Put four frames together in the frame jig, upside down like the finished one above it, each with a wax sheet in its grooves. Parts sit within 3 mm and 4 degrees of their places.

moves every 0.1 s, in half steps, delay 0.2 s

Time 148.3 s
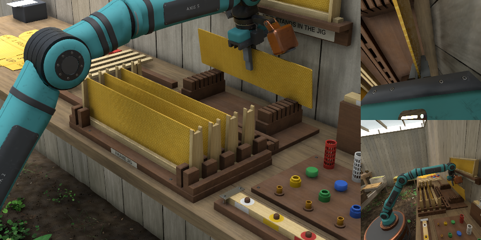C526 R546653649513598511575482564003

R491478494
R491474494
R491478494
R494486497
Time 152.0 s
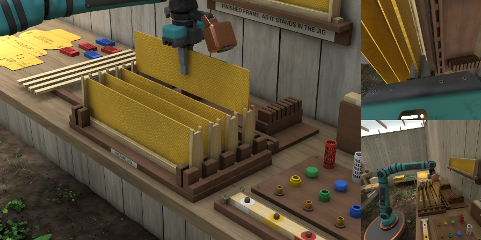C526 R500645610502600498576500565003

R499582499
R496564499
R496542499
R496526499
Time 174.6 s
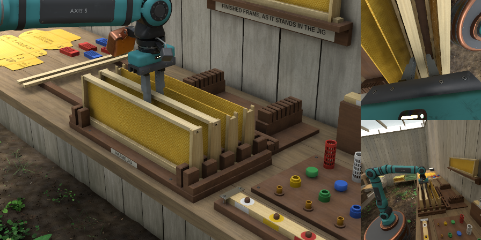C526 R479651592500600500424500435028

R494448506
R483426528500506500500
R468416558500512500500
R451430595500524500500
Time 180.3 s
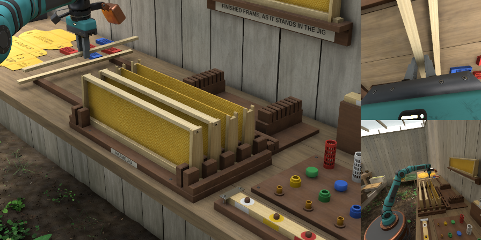C526 R417662720500600500429500571018

R573428378500450500500
R576442372500450500500
R577456368500450500500
R580464365500450500500
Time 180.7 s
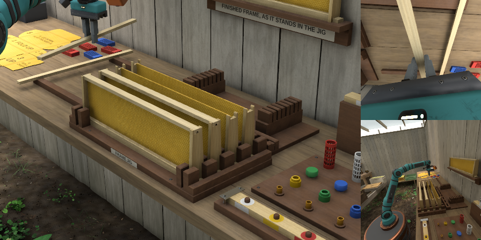C526 R428647702500600500413500549018

R581472364500450500500
R581478364499450499500
R581484364499450499500
R581488364499450499500
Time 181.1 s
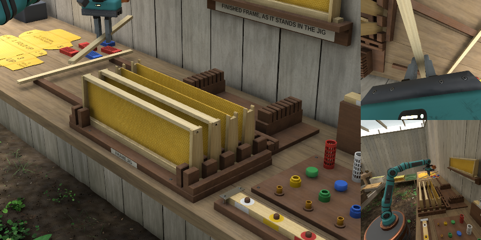C526 R442642680500600501402500521018

R581492364500450500500
R580492362500450500500
R580492362499450499500
R580494362499450499500
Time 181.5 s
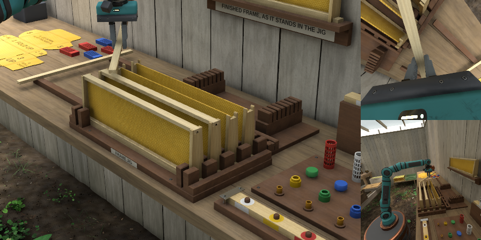C526 R456640657500600501400500491018

R581494364499450499500
R580496365499450499500
R580496365499450499500
R580498365497452500500
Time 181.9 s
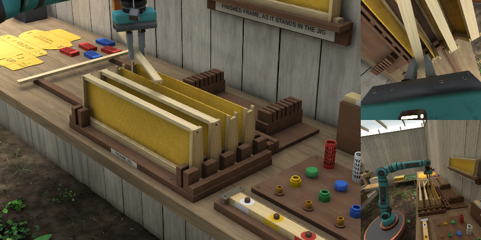C526 R470640634500600501407500462018

R576500370497460500500
R572506379497470500500
R555512405
R538514433499492499500
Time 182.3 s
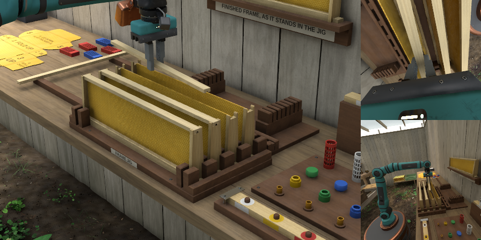C526 R483640612500600500421500439018

R518512465
hold
hold
hold
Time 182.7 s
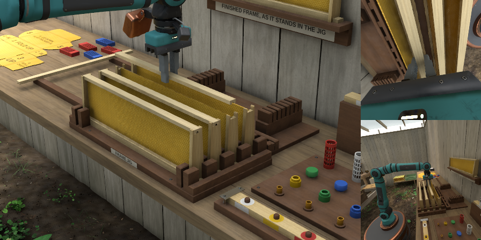C526 R490643601500600500424500435018

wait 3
R496496501
hold
R496498501
R496498501
hold
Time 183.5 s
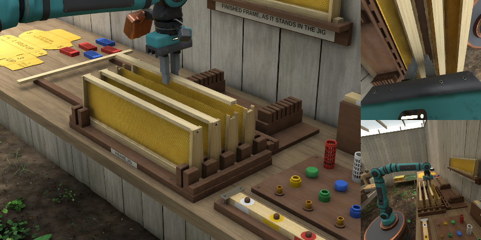C526 R490643601500600500424500435018

hold
hold
R499506499
R499518499
R499524499
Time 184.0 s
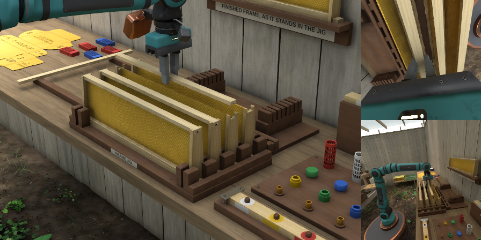C526 R489643602500600500424500435018

R499526499
R499522499
R499522499
R497520500
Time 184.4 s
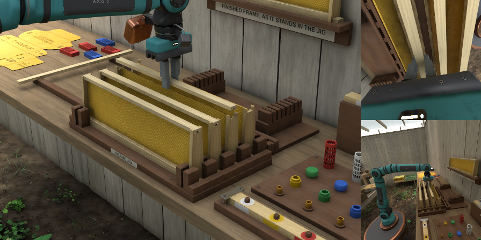C526 R490647601500600499424500435018

R497516500
R497510500
hold
hold
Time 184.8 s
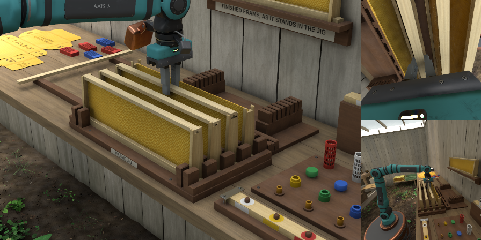C526 R490651601500600499424500435018

hold
hold
R497498500500500500510
R497496500
hold
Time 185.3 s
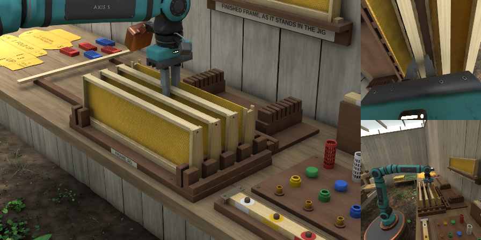C526 R490651602500600500424500435028

R497488497
R496470499
R493446504
R478426531500506500500
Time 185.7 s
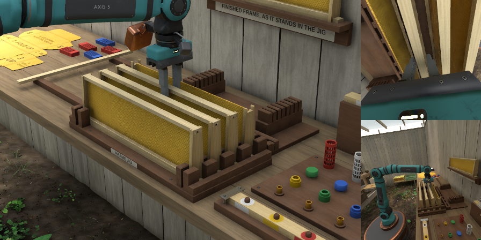C526 R490650601500600500424500435028

R458420562500512500500
R437438598500526500500
R424462619500536500500
R417488629501544499500
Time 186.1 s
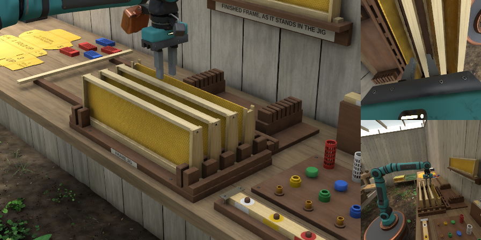C526 R484638610500600499420500440028

R414506632500548500500
R413518633503550500500
R413526633501550501500
R414530632503550500500
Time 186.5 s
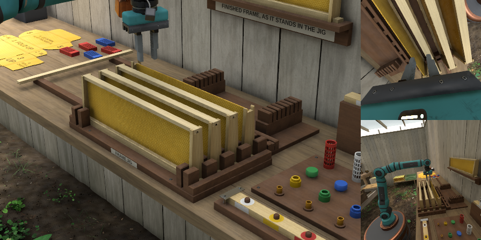C526 R471638632500600499407500464028

R416534631501550501500
R416538631503550500500
R416542631501550501500
R416544631500550500500
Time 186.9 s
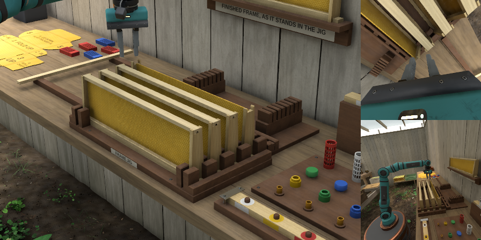C526 R457643654500600499400500492028

R419544630500550500500
R417544629501550499500
R419544628503550500500
R419544628503550500500
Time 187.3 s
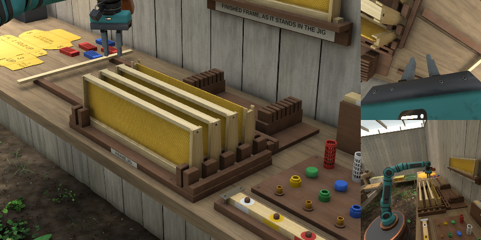C526 R443651677500600499402500522028

R419546628501548501500
R419546628501548501500
R419546628500550500500
R420546626500550500500
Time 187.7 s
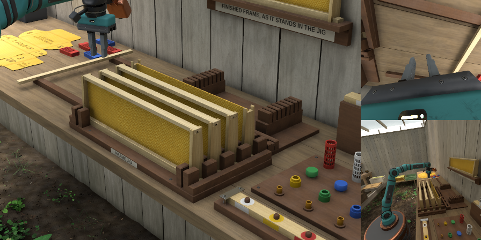C526 R429659699500600499413500549028

R421548625500548500500
R424550619501538501500
R428548609503528500500
R445544584503516500500
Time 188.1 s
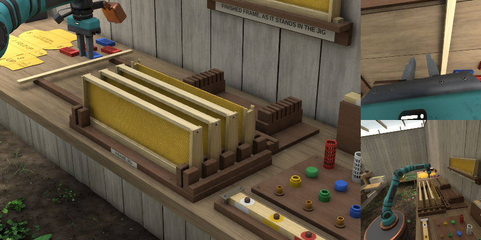C526 R416667720500600499430501571028

R463538557
R483524528
hold
hold
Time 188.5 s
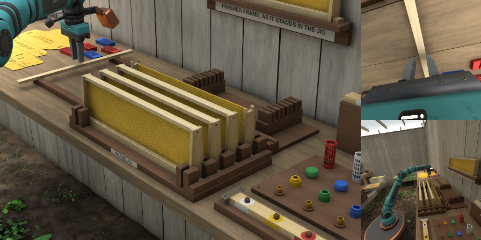C526 R408675732500600500435500576028

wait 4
R503496494
hold
hold
hold
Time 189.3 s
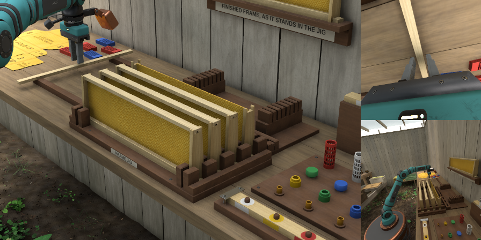C526 R408675733500600500435500576028

hold
R501514499
R501530499
R501540499
R500534497
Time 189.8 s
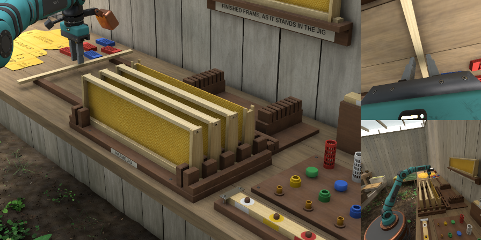C526 R408676732500600500435500576028

R501520496
R501508496500500500472
hold
hold
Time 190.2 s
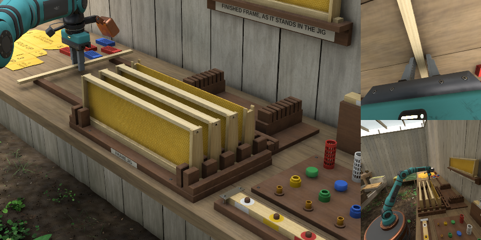C526 R408682732500600500435500576028

hold
R499494499
R499472499
R501444496
R510404487500496500500
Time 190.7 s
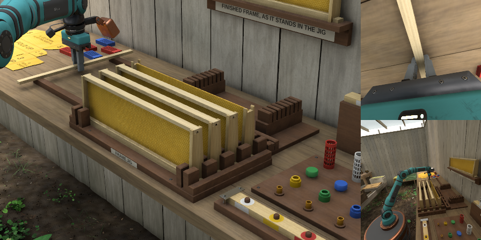C526 R408682732500600500435500576018

R520376472500490500500
R538366447500478500500
R555374425500468500500
R572394402500458500500
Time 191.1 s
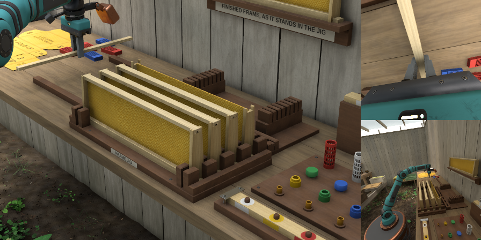C526 R411664729500600500431500572018

R583412388500454500500
R589430379500450500500
R594444374500450500500
R596458369500450500500
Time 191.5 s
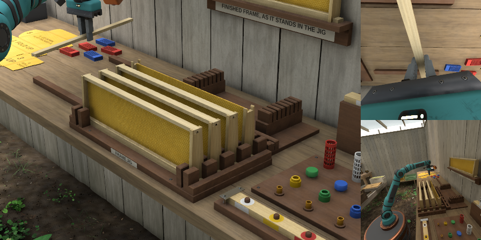C526 R424648712500600500415500552018

R597466368500450500500
R597474368500450500500
R597480368500450500500
R598484367499450499500
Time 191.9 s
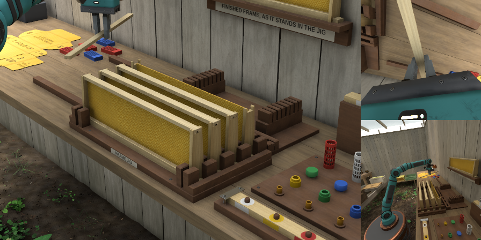C526 R440642690500600500403500524018

R597488365499450499500
R598490367499450499500
R597492368500450500500
R597492368500450500500
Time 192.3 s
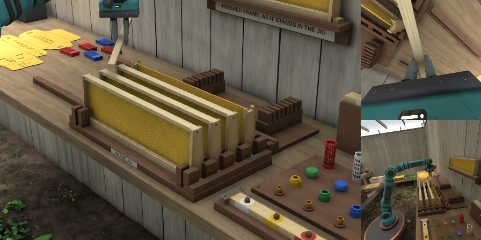C526 R457640668500600500400500495018

R598494367499450499500
R598494367499450499500
R598496367499450499500
R596498367499452499500
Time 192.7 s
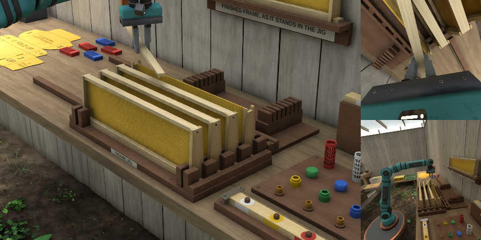C526 R474640646500600500406500466018

R594498368499454499500
R593502372499460499500
R587504381499470499500
R569510405499482499500
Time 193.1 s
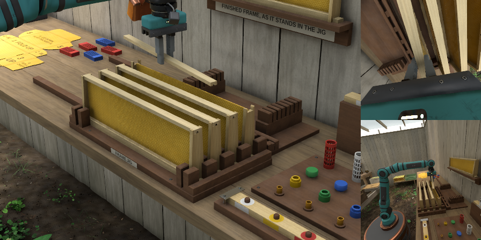C526 R490640624500600500419500441018

R548514435
R525512466
hold
hold
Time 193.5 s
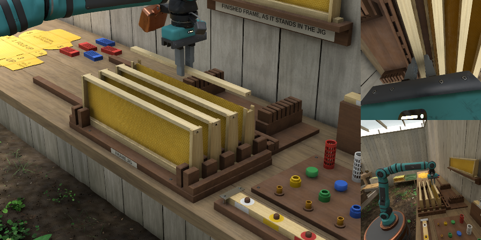C526 R500642611500600500424500435018

R496496499500500500500
hold
hold
R497498500
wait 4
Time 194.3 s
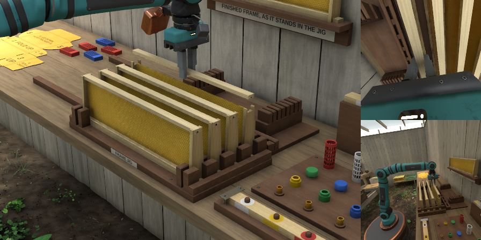C526 R500643610500600500424500435018

R494496503
hold
hold
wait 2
R496508499
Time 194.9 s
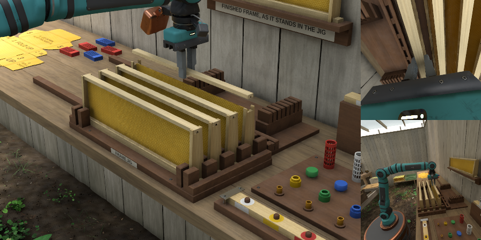C526 R500643611500600500424500435018

R496518499501498501500
R496526499
R499524499
R499522499
R499520499
